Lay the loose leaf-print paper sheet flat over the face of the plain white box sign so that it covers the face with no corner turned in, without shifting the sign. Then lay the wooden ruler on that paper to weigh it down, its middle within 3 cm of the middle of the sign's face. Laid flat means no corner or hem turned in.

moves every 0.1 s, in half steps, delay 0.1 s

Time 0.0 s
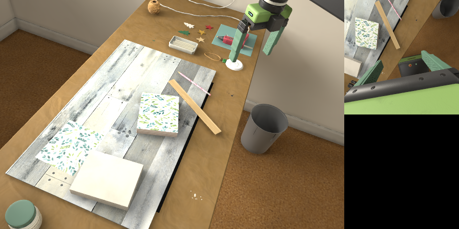C549 R572621414500600500591500541110e585554392

hold
R483500496500498500500
R457500489500492500500
R421500479502488501500
R390500471502482501500
R370500465503480502500
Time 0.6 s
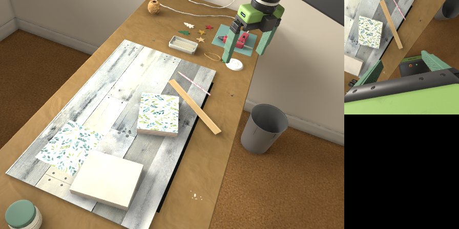C549 R564621412500600500590500544110e580554391

R359500463503476502500
R356500460503476502500
R354500459502476504500
R354500459501476503500
R356500460501478503500
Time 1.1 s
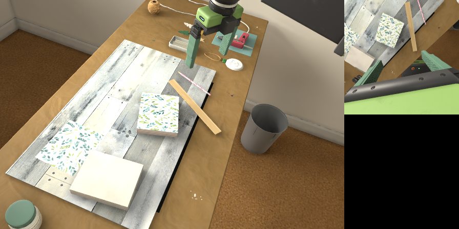C549 R536621404499600503581499558110e557554385

R355500462502478504500
R356500460502478504500
R354500459502476504500
R354500459502476504500
R354500459502476504500
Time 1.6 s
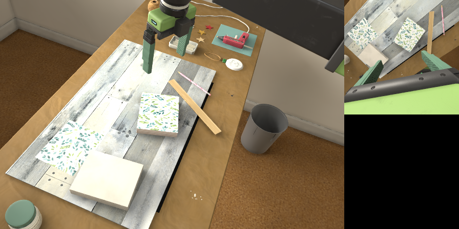C549 R507621397497600503571499570110e531554380

R355500458502476504500
R355500458502478504500
R355500458502478504500
R355500458499478504500
R355500458499476504500
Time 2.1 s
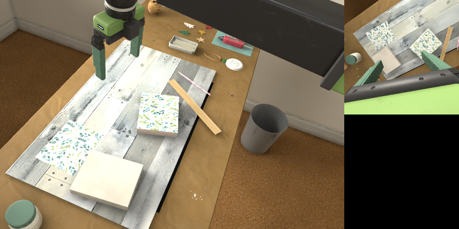C549 R478621389495600504559499581110e505554374

R355500458499476504500
R357498456502476504500
R367498458502480504500
R393498466502484504500
R433498478
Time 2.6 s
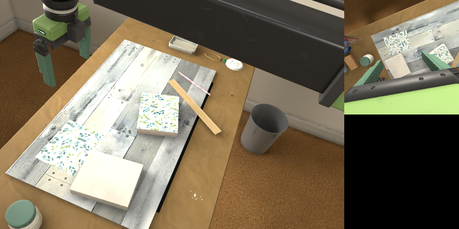C549 R450621380493600504546500589110e479554368

R469498489501494503500
R489498495
hold
hold
hold
R500500500
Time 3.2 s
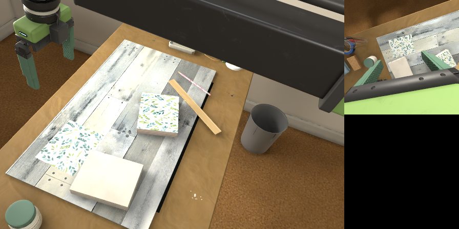C549 R443621378491600504542500591110e472554365

R500504500
R500514500e501514503
R500526500e501526503
R500538500e501538503
R500550500e501548503
R500560500e499556502
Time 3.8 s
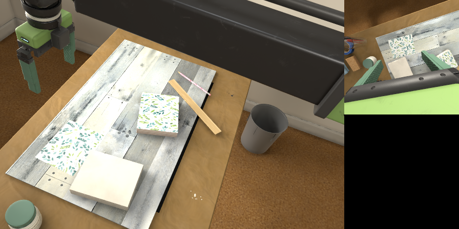C549 R443625378491600504542500591110e472557365

R500570500e498560503
R499574502e498560503
R499574502e498560503
R500574500e499560502
R500574500e502560501
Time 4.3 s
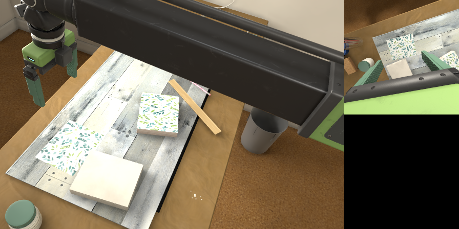C549 R443637379492600504542500591110e472569366

R500574500e502560501
R500572500e502560501
R500572500e502560501
R500572500e502560501
R500572500e502560501
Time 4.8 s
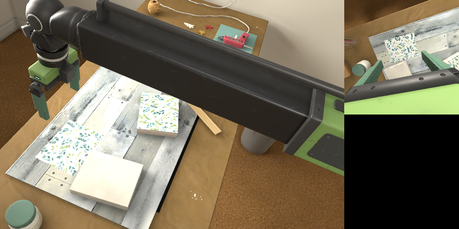C549 R443650379492600504542500591110e472582366

R500572500e500560500
R500576500e499560502
R500574500e499560502
R500572500e500560500
R500574500e502560501
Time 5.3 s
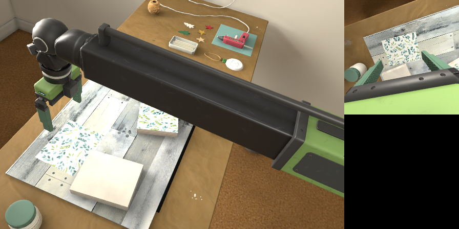C549 R443663379492600504542500591110e472597366

R500572500e502560501
R500574500e499560502
R500574500e501560503
R500574500e499560502
R500572500e502560501
